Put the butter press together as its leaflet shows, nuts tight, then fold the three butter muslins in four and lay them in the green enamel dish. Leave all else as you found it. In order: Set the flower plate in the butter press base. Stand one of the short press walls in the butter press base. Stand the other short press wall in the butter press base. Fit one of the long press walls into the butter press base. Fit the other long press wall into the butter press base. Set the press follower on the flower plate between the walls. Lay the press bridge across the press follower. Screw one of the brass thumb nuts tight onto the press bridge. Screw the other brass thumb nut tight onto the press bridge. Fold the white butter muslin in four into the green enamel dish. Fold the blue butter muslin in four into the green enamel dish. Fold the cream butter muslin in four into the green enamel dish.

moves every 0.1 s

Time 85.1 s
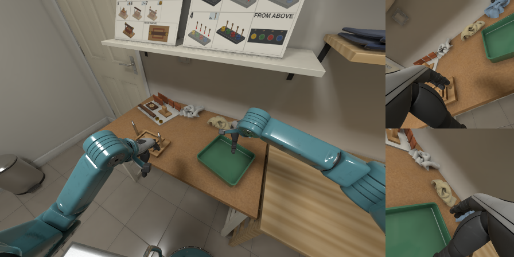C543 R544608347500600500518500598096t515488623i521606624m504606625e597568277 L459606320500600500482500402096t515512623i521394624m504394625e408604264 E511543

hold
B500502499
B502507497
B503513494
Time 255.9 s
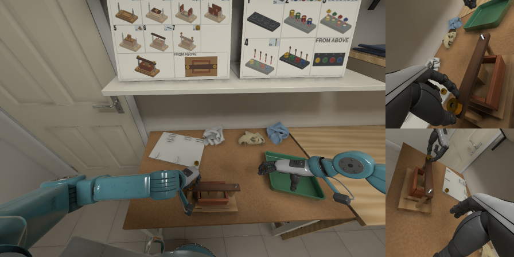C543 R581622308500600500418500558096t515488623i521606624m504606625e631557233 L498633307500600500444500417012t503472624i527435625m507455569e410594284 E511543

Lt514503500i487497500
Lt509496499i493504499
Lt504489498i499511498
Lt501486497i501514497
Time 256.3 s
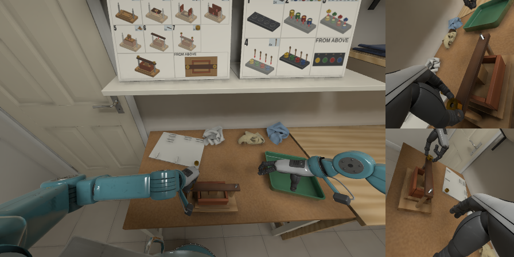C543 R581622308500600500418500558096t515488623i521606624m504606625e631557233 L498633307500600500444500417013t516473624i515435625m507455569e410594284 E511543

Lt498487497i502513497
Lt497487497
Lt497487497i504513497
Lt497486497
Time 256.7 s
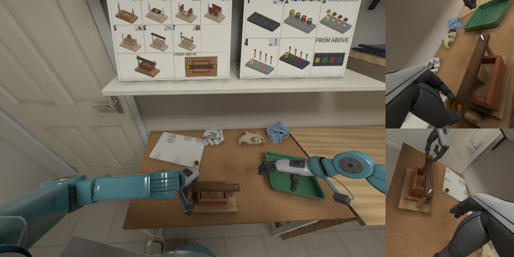C543 R581622308500600500418500558096t515488623i521606624m504606625e631557233 L498633307500600500444500417012t514472624i517436625m507455569e410594284 E511543

Lt497485497i505514496
Lt496484497i504514496
Lt497483497i503515496
Lt499482497i501514496
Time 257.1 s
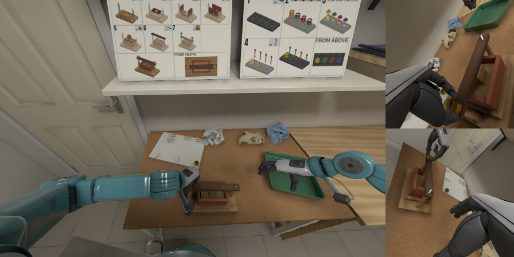C543 R581622308500600500418500558096t515488623i521606624m504606625e631557233 L498633307500600500444500417007t505470624i525440625m507455569e410594284 E511543

Li500513496
Lt497496500i504501500
Lt496499500i506498500
Lt496500499i505496500
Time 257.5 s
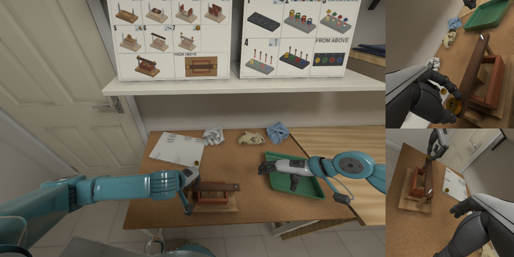C543 R581622308500600500418500558096t515488623i521606624m504606625e631557233 L498633307500600500444500417006t500469625i531442625m507455569e410594284 E511543

Lt500502499i500494500
Lt508505499i493492500
Lt515507500i486492500
Lt516505500i485495500
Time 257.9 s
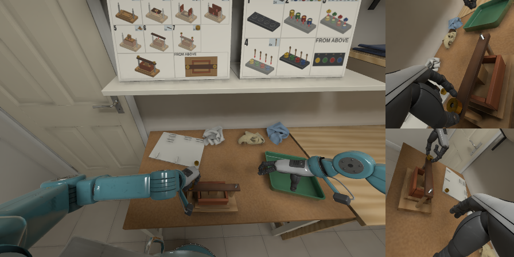C543 R581622308500600500418500558096t515488623i521606624m504606625e631557233 L498633307500600500444500417016t509475624i521432625m507455569e410594284 E511543

Lt511500500i491501500
Lt505492499i497508499
Lt502486498i501514498
Lt498487497i502514497
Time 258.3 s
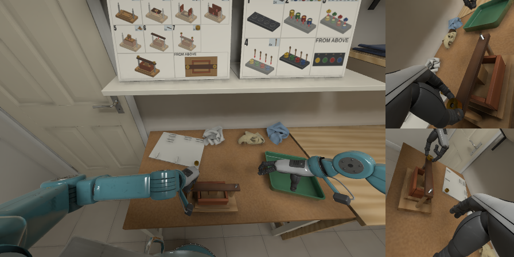C543 R581622308500600500418500558096t515488623i521606624m504606625e631557233 L498633307500600500444500417011t517472624i515435625m507455569e410594284 E511543

Lt497488497
Lt497488497i503513496
Lt496487497i503513496
Lt496486497i504514496
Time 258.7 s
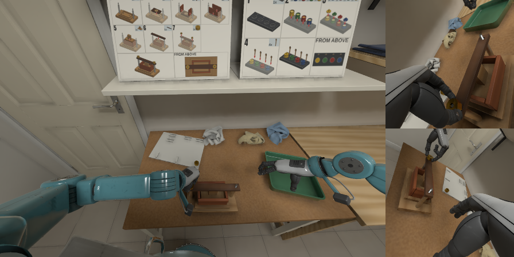C543 R581622308500600500418500558096t515488623i521606624m504606625e631557233 L498633307500600500444500417011t514472624i518436625m507455569e410594284 E511543

Lt495485497i504514496
Lt496484497i504514496
Lt498483497i503514496
L500501501t500482497i501514496
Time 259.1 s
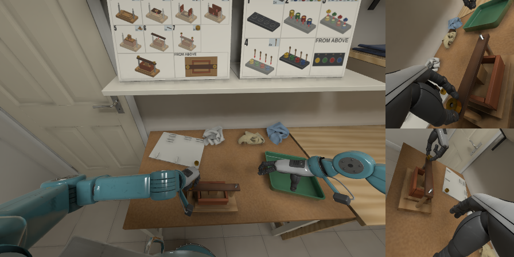C543 R581622308500600500418500558096t515488623i521606624m504606625e631557233 L498633307500600500444500417006t506470625i526441625m507455569e411594284 E511543

Lt495495499i504502500
Lt495497499i504499500
Lt495499499i505496500
Lt498501500i502495500
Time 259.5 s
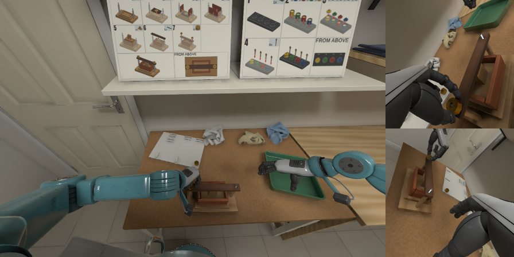C543 R581622308500600500418500558096t515488623i521606624m504606625e631557233 L498634307500600500444500417006t499469624i532441625m507455569e410594284 E511543

Lt504504500i496493500
L500500500t512507500i488492500
Lt516506500i484494500
Lt513502500i488498500
